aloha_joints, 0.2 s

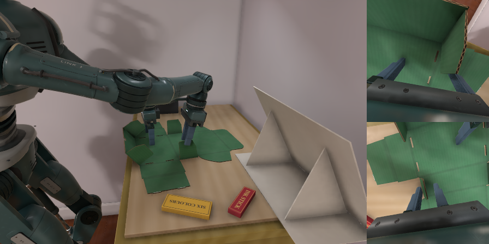R joints 70 4 -77 46 -103 95 -139, 528 -46 858, -24 0 -97, 0 100 1, 30. L joints 41 29 -60 99 49 -96 57, 419 123 807, 1 0 -100, -1 100 0, 110. Torso joints 421. Base. Camera 321 -760 1237, 24 89 -39, 96 -27 0
[0.715, 0.506, -1.051, 1.737, 0.851, -1.683, 0.992, 1.00, 1.223, 0.065, -1.341, 0.807, -1.796, 1.656, -2.424, 0.27, 0.421, 0.000, 0.000, 0.000]

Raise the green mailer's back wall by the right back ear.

[0.703, 0.504, -1.060, 1.714, 0.841, -1.656, 0.981, 1.00, 1.196, 0.080, -1.349, 0.766, -1.790, 1.643, -2.478, 0.27, 0.420, 0.000, 0.000, 0.000]
